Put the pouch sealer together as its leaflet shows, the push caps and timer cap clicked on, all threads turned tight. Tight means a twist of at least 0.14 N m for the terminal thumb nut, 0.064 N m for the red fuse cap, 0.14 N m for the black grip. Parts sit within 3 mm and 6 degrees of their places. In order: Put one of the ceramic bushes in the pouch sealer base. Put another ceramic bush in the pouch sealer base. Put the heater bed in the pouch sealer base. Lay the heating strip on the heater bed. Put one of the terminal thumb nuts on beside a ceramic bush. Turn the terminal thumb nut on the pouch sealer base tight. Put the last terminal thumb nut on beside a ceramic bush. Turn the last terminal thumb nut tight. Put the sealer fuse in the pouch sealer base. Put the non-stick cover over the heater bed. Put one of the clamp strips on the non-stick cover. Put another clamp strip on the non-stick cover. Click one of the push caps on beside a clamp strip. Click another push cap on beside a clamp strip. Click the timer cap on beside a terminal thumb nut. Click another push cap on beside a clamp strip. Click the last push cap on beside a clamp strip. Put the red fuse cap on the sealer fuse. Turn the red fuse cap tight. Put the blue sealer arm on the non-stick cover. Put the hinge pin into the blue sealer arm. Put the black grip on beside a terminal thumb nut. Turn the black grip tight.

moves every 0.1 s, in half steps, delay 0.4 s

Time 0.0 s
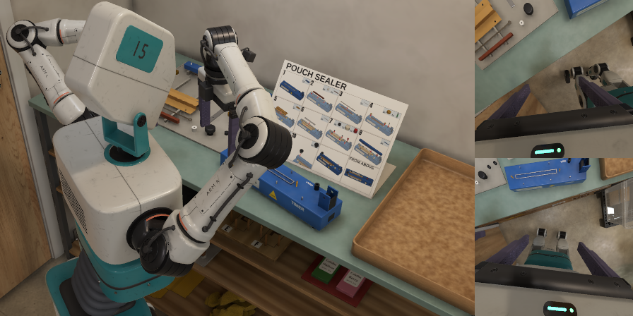C539 R490723545500600500550500414128e512670475 L434755616500600500550500414128e360698618

hold
R502502494
R507504483
R516508465
R524514444
R531520428e526514428
R534522416e524520415
R535522412e523528411
R537524411e520534412
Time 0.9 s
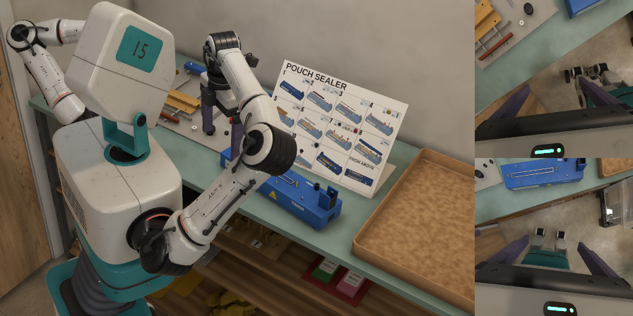C539 R493725540500600500550500414128e514671471 L434755616500600500550500414128e360698618

R537524411e517538411
R537522411e512544412
R538522409e507550415
R537524411e500554417
R537524411e496558420
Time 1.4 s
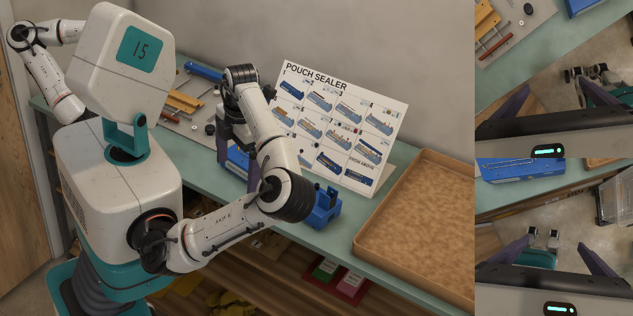C539 R502731517500600501550501414128e521678447 L434755616500600500550500414128e360698618

R537522411e491564423
R537522411e485566427
R537522411e480568432
R535520419e477562442
R530518431e472546453
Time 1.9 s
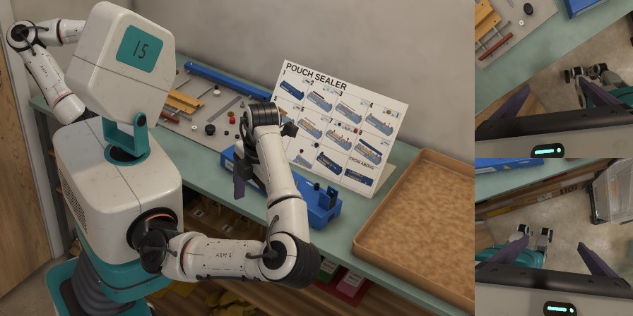C539 R513738492500600501550501414128e522693423 L434755616500600500550500414128e360698618

R524514444e465524461
R517508461e468506472
R511504474e478500483
hold
R503500497
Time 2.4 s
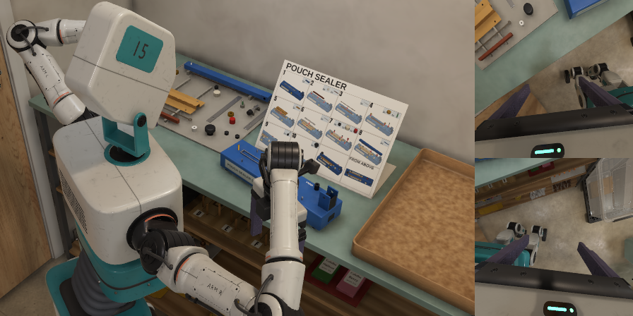C539 R522744470499600501550501414128e516710405 L434755616500600500550500414128e360698618

hold
R500500500
L500502500500500500460
L505512505500500500460
L509528513500498500460
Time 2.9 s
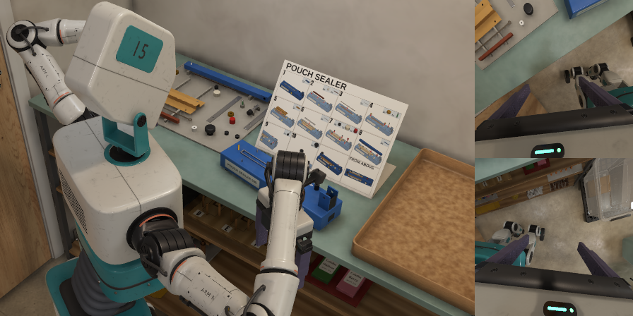C539 R524744465500600500550500414128e511712400 L434755616500600500550500414128e360698618

L516552523500496500500
L525572536500494500460
L531580546500494500460e529520531
L539580554501492498460e534520533
L548566567502490499475e547514534
L555550578502488499500e558496529
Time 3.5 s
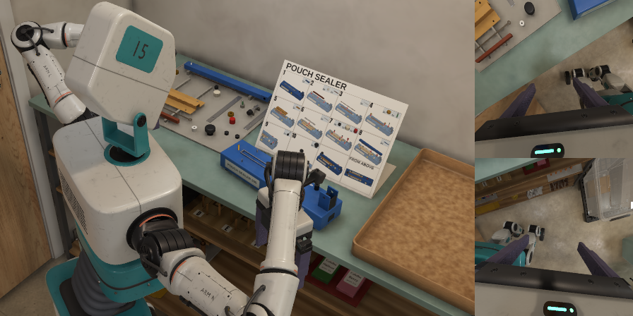C539 R524744465500600500550500414128e511712400 L437763620500600500552500415088e362700621

L559532585502488499500
L562520590502486499500
L564516591501486498500
L564516589501488496500
L563518586503488497500
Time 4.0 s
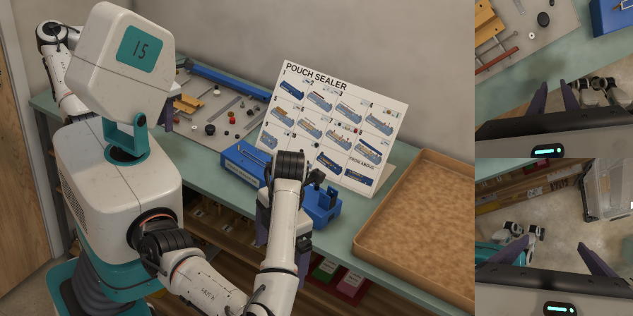C539 R524745466500600500550500414128e511712400 L449782637499600499560500420034e374703630

L556522576502490499500
L536528548502494499500
L517530521503496497500
L509522507
L504512501
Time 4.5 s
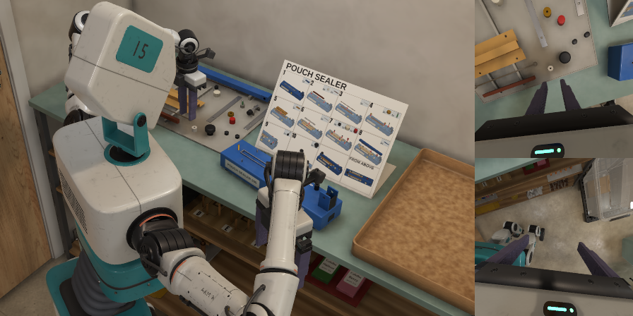C539 R524744466500600500550500414128e511712400 L465787661499600499569500428034e397698634

L502504501
hold
L500500500
hold
L500502500
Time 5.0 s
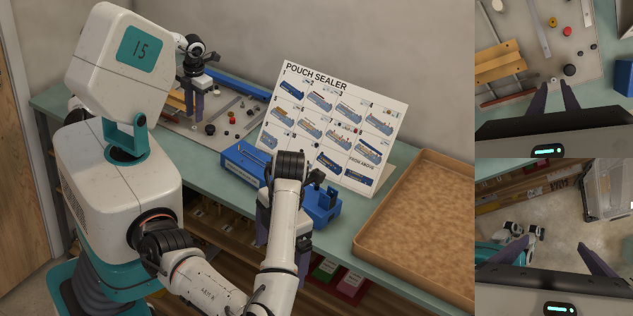C539 R524744466500600500550500414128e511712400 L469793666500600500571500430034e405700636

L500510500
L500520500
L500532500
L500538500
L500534500498500499500
L500526500
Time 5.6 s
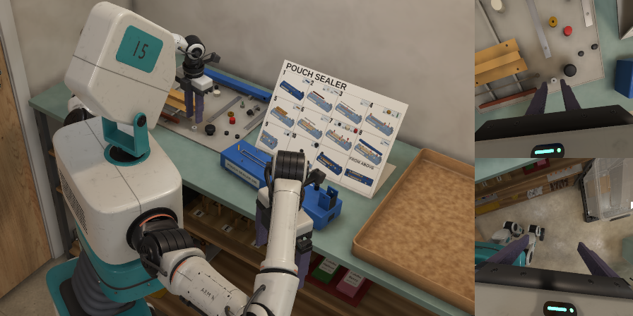C539 R524744465500600500550500414128e511712400 L469795666500600500571500430034e405701636

L500516500
L500510500
hold
hold
L500500500500500500476
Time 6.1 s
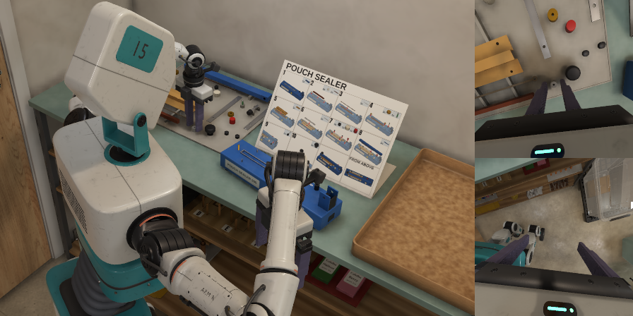C539 R524744466500600500550500414128e511712400 L468803666500600499571500429034e407704637

hold
hold
hold
hold
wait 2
L500492500
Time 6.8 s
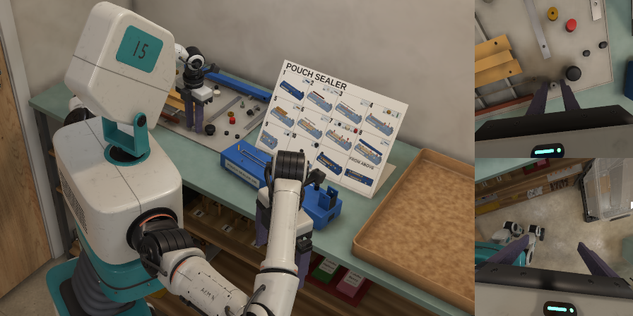C539 R524744466500600500550500414128e511712400 L468804666500600499571500430022e407704637

L500480500
L502458499
L505434495
L522432475
L544450446
L559466429
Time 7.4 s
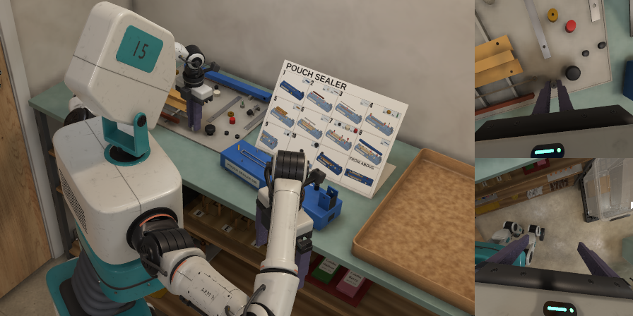C539 R524744466500600500550500414128e511712400 L468802666500600500571500430017e406704637

L567470425
L567470423e546482486
L565470423e543490487
L565470425e545496488
L565470423500498500500e550496485
